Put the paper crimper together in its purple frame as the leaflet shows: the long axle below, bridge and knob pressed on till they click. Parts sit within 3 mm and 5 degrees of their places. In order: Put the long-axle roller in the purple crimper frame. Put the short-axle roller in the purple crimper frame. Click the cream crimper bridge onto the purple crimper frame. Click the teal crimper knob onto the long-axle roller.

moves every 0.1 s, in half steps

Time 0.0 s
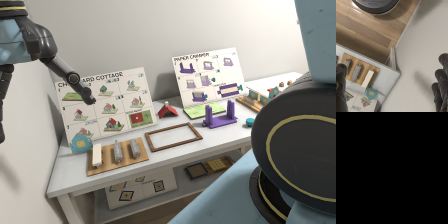C526 R433541347500600501426500433152t500408676i530590678m500590678r470590678e525412313

Rt500501500i500498500m500498500r500498500
Rt500494496i500497500m500497500r500497500
Rt500510503i500480506m500480506r500480506
Rt500522508i500479506m500479506r500479506
Rt500525508i500479505m500479505r500479505
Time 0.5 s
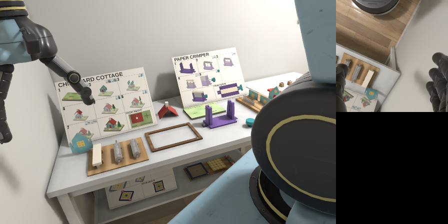C526 R433541347500600501426500433138t500414678i530575683m500575683r470575683e525412313

Rt500520505i500479503m500479503r500479503
Rt500512503i500481502m500481502r500481502
Rt500510501i500484501m500484501r500484501
Rt500510500i500489499m500489499r500489499
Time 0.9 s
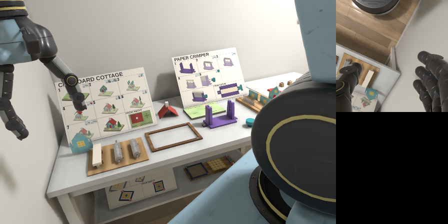C526 R433541347500600501426500433096t500433684i530553686m500553686r470553686e525412313

Rt500509500i500492499m500492499r500492499
Rt500511499i500493498m500493498r500493498
Rt500513498i500493498m500493498r500493498
Rt500513498i500494498m500494498r500494498
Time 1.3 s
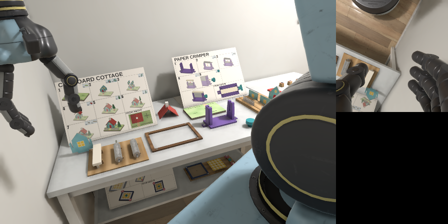C526 R433541347500600501426500433074t500445683i530543684m500543684r470543684e525412313

Rt500509497i500490496m500490496r500490496
R501506509500502500500t500493494i500485494m500485494r500485494
R502514522500504500500t500510496i500487496m500487496r500487496
R503532546500508500500t500516496i500496498m500496498r500496498
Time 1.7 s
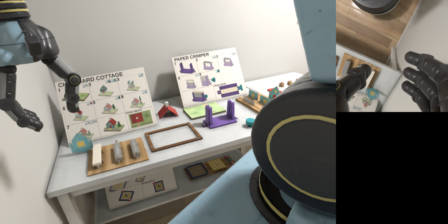C526 R433542349500600501425500434054t500451678i530528678m500528678r470528678e525412315

R505550573500512500500t500517498i500502500m500502500r500502500
R508564592500516500500i500503500m500503500r500503500
R508570603500518500500
R508570603500520500500t500502499
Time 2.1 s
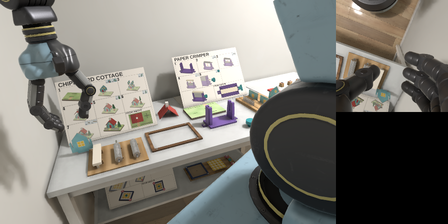C526 R434554367501600500419500442040t500467677i530530678m500530678r470530678e517416327

R507572604502520501500
R507572604502518501500
R508572603502518501500
R508570603502518501500
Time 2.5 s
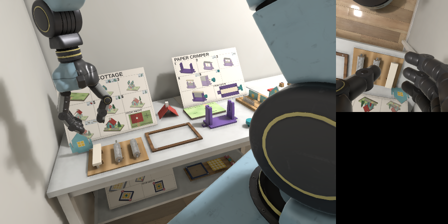C526 R435567385501600499412500452039t500468676i530530678m500530678r470530678e507423343

R508572603501518503500
R507576594501516503500
R506582585502514501500
R504584569502512501500
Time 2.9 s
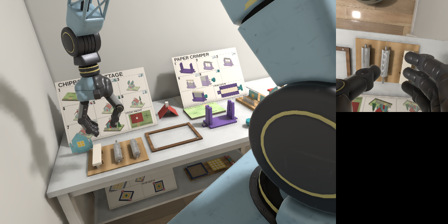C526 R437585408500600499407500464039t500468676i530530678m500530678r470530678e500434359

R503586555504510502500
R503582540504506502500
R501572529
R501554518502502501500
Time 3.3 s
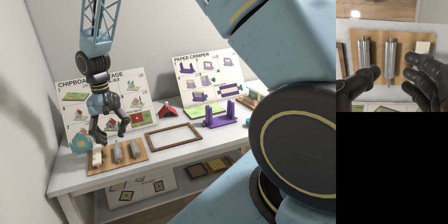C526 R437602417500600500405500469039t500468676i530530678m500530678r470530678e494444370

R500536511
R498518504
hold
hold
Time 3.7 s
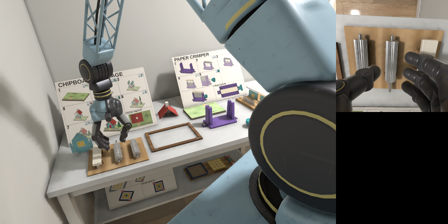C526 R437607418500600500405500470039t500468676i530530678m500530678r470530678e492447373

R500502500
R499516502
R501532503
R501550503500498500500
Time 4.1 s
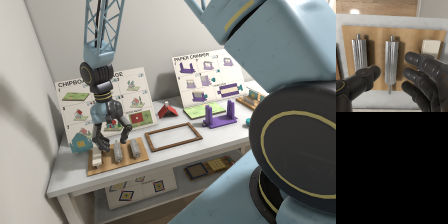C526 R437609419500600500405500470039t500468676i530530678m500530678r470530678e490449374

R501556503
R501548503
R502530501
R501512498
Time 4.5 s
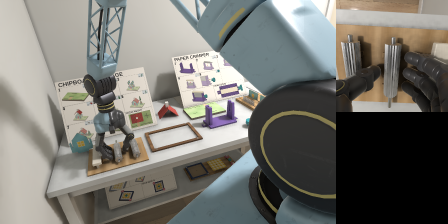C526 R437620419500600500405500469039t500468676i530530678m500530678r470530678e487455378

R501504498
hold
hold
Rt500501500i500498500m500498500r500498500
Rt500505500i500495500m500495500r500495500
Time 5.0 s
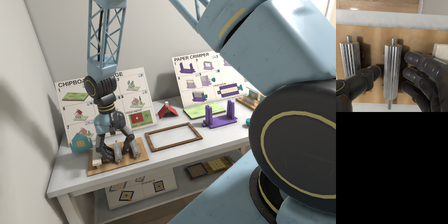C526 R437620419500600500405500469038t500468676i530529678m500529678r470529678e487455378

Rt500508500i500491500m500491500r500491500
Rt500511500i500489500m500489500r500489500
Rt500504499i500498499m500498499r500498499
Rt500514495i500493498m500494498r500494498
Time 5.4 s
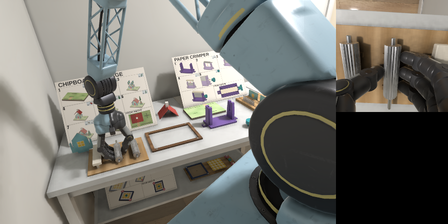C526 R437620419500600500405500469025t500474676i530522678m500522678r470522678e487455378

Rt500526488i500488495m500488495r500488495
Rt500532485i500483494m500483494r500483494
R500496500t500530486
R500482500t500530486i500482494m500482494r500482494
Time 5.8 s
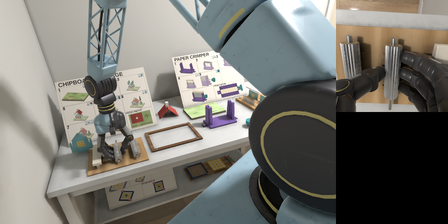C526 R437620419500600500405500469021t500478675i530522678m500522678r470522678e487455378

R501460503500502500500
R514426508500508500500
R529400514500516500500i500482493
R547390522500524500500
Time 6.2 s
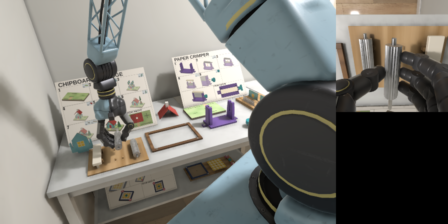C526 R441604421500600500403500476021t500478675i530522678m500522678r470522678e493447373

R563398530500532500500
R587426540498538499500
R605452550498542499500
R614478553498544499500
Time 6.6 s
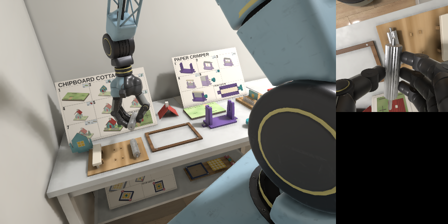C526 R457591428500600500400500500021t500478675i530522678m500522678r470522678e506437367

R618492555500544500500
R619498553500542500500
R618498555501542498500
R619498553499542497500
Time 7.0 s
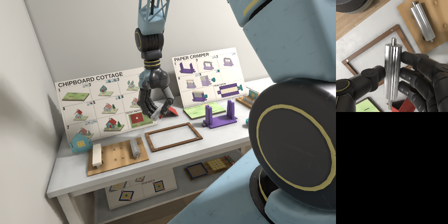C526 R484590441500600500406500534021t500478675i530522678m500522678r470522678e515435370

R617500552501542498500
R618500555500542500500
R616498554500542500500
R618498555501542498500
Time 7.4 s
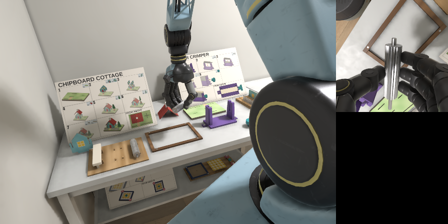C526 R506590451499600500418500558021t500478675i530522678m500522678r470522678e524436374

R620500551501542498500
R619500553501542498500e530516527
R619500553500544500500e529520529
R611498552500542500500
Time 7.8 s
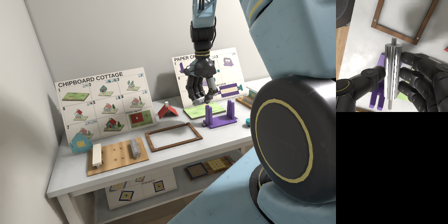C526 R533590463500600500443500582021t500478675i530522678m500522678r470522678e531440380

R604502547501538498500
R585510539501536498500
R564518528501532498500
R536520517503522499500
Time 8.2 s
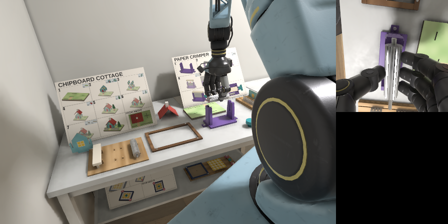C526 R550593471500600499465501594021t500478675i530522678m500522678r470522678e536445387

R515518506503514499500
R503510499
R500504500500502500500
R500500500
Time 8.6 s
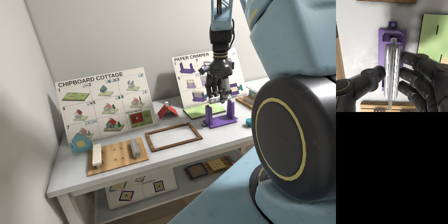C526 R551595471500600500469500595021t500478675i530522678m500522678r470522678e536447388

hold
hold
R501502498
R502506496
R502510496501498498500
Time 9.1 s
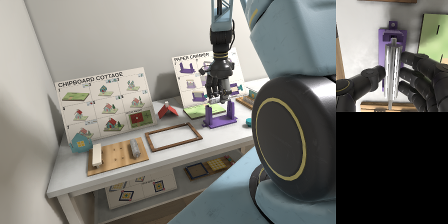C526 R551596471500600500469500595021t500478675i530522678m500522678r470522678e536447389

R501510498
R500510500
R500510500
R500508500
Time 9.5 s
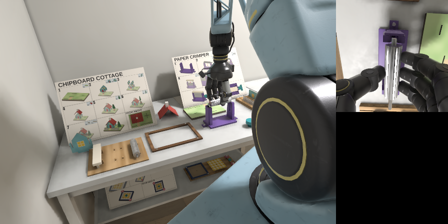C526 R551598471501600500468500595021t500478675i530522678m500522678r470522678e536448390

R500508500
R500508500
R500510500
R501508498
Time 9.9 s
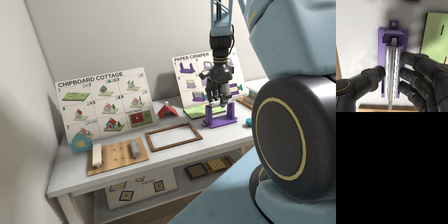C526 R551600471501600500468500595021t500478675i530522678m500522678r470522678e536449391

R501508498
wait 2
Rt500529487m500482493r500482493
hold
R500500500
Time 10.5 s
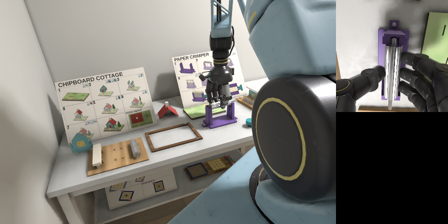C526 R551601471501600500468500595021t500477675i530522678m500522678r470522678e536450391

R500508500
R500516500
R500530500
R500538500
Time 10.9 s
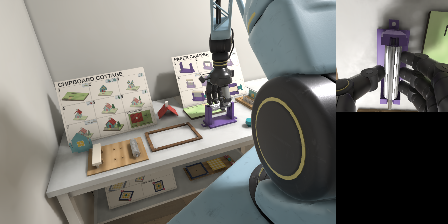C526 R551604471501600500468500595021t500477675i530522678m500522678r470521678e536452393

R500538500
R500532500
R500522500
R498512499
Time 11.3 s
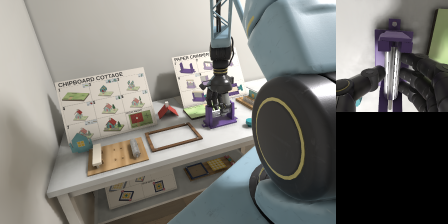C526 R551612471501600500468500595021t500477675i530522678m500522678r470521678e537456397

hold
R501500498
hold
R500500500
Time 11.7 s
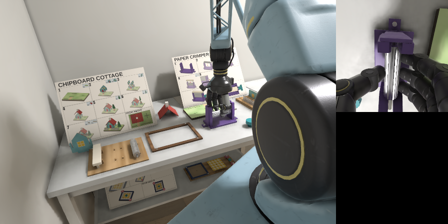C526 R551613471501600500468500595021t500477675i530522678m500522678r470521678e537456397

Rt500522491i500486495m500486495r500486495
Rt500508498i500495499m500495499r500495499
Rt500499500i500501500m500501500r500501500
hold
Ri500501500m500501500
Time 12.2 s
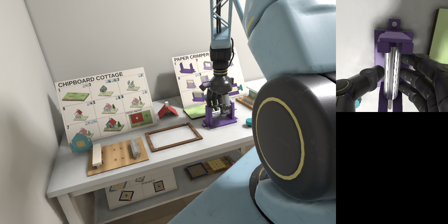C526 R551612471501600500468500595025t500475675i530523678m500523678r470523678e537456397

Rt500500499i500501500m500501500r500501500
Rt500498500i500503500m500503500r500503500
Rt500493500i500508500m500508500r500508500
Rt500490501
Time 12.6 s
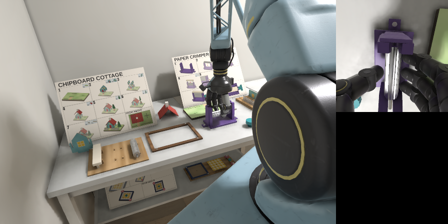C526 R551613471501600500468500595033t500472675i530528678m500528678r470528678e537456397

Rt500493501
hold
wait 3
R500496500
R500482500
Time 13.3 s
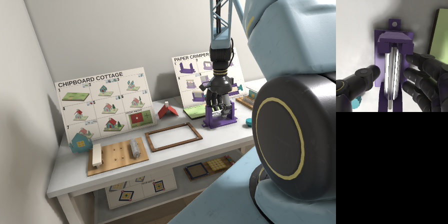C526 R551612471501600500468500595041t500467676i530532678m500532678r470531678e537456397

R500464500
R496432498499492502500
R488408493499482502500
R465414481500464500500
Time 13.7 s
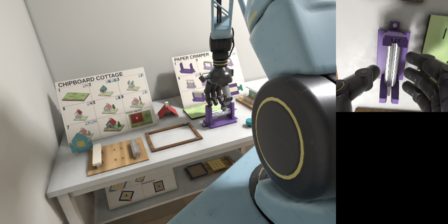C526 R550600470500600501463500593041t500467676i530532678m500532678r470531678e537448390

R433440468500450500500
R407470458498446499500
R393486450498450499500
R386496447498452499500
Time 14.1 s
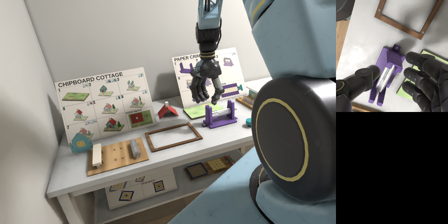C526 R533592462500600501432500574041t500467676i530532678m500532678r470531678e533440381

R384500446500454500500
R386502445499454502500
R386500445499456502500
R386498447499456502500
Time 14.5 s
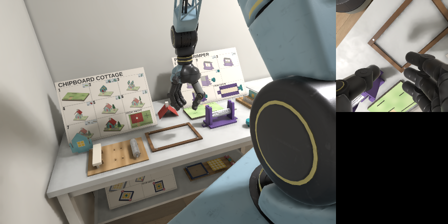C526 R509591451500600501412500548041t500467676i530532678m500532678r470531678e526437375

R384500446498454499500
R386498447498454499500
R386500445499456502500
R386500445499456502500
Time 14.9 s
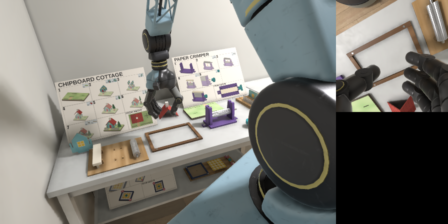C526 R485591439500600500401500516041t500467676i530532678m500532678r470531678e518435371

R388500447499456502500
R389506450500456500500
R397516451500458500500
R419540460499464502500
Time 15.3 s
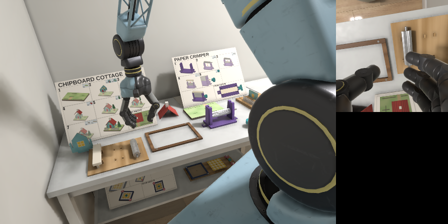C526 R462593429500600501401500485041t500467676i530532678m500532678r470531678e509437370

R446562474499474502500
R471572486499482502500
R486566492500490500500e467536528
R493548495500494500500e475526518
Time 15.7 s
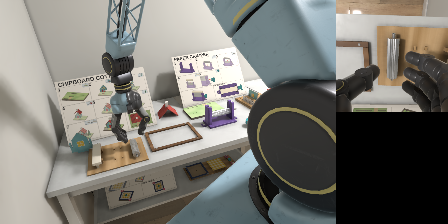C526 R454606425500600500404500470041t500467676i530532678m500532678r470531678e502445376

R496528498
R500512500
hold
hold
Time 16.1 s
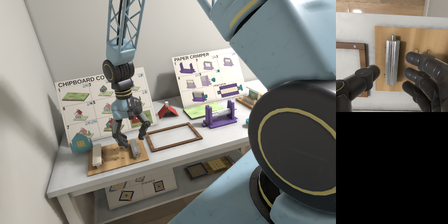C526 R454610425500600500405500469041t500467676i530532678m500532678r470531678e500447377

hold
R500512500
R500526500500498500500
R500540500
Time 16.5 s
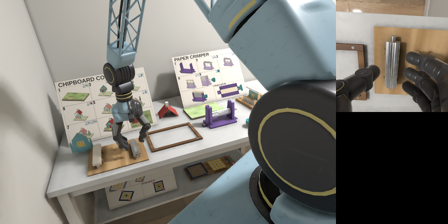C526 R454614425500600500405500468041t500467676i530532678m500532678r470531678e499448378

R502544501
R503536499
R500522500
R500508500
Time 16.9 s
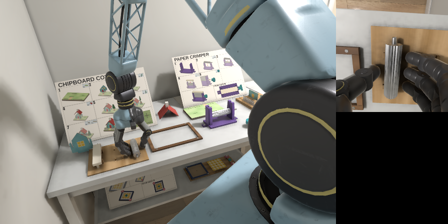C526 R454620425500600500405500468041t500467676i530532678m500532678r470531678e497453382

hold
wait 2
Rt500504500i500496500m500496500r500496500
Rt500507500i500493500m500493500r500493500
Rt500510500i500490500m500490500r500490500
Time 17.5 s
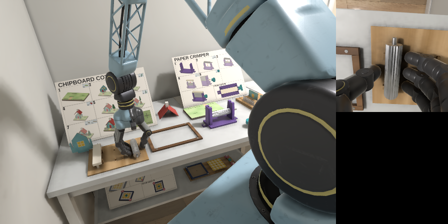C526 R454620425500600500405500468039t500468676i530530678m500530678r470530678e496453382

Rt500511500i500489500m500489500r500489500
Rt500508498i500496499m500496499r500496499
Rt500518493i500492497m500492497r500492497
Rt500529485i500486494m500486494r500486494
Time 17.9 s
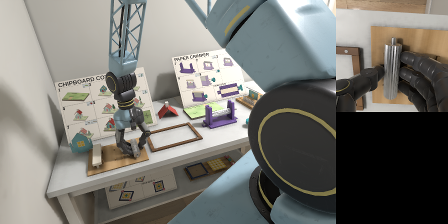C526 R454620425500600500405500468023t500476676i530523678m500522678r470522678e496453382

Rt500530485i500484494m500484494r500484494
R500490500t500531485i500482494m500482494r500482494
R500474500
R507446503500506500500
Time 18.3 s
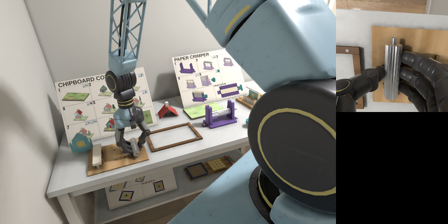C526 R454618425500600500405500468021t500478675i530522678m500522678r470522678e497452381

R519416508500514500500
R536396517502522501500
R552392526500530500500
R574410537498538499500
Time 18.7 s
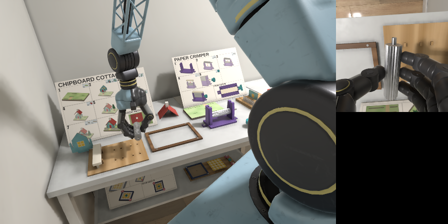C526 R461599428500600501401500483021t500477675i530522678m500522678r470522678e507440372

R592436544498546499500
R607464550500548500500
R614484553500548500500
R614494555500548500500
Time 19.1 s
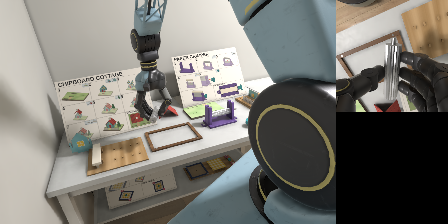C526 R482590437500600501401499516021t500477675i530522678m500522678r470522678e517434370

R615500556500548500500
R616500554501548498500
R614500553501548498500
R614498553501546498500
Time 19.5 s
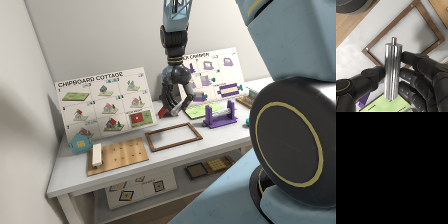C526 R505590449500600501413500549021t500477675i530522678m500522678r470521678e525436374

R616498554500546500500
R616498554500548500500
R614500553501548498500
R611500552501546498500
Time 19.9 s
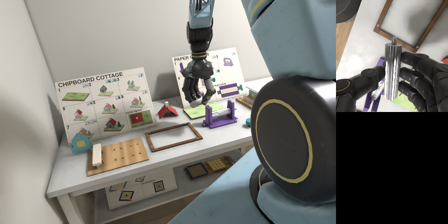C526 R527590459500600500431500573021t500477675i530522678m500522678r470521678e532439379

R605500550501544498500
R592508544501540498500
R571518533503536499500e511526531
R544526520502528501500e502524527
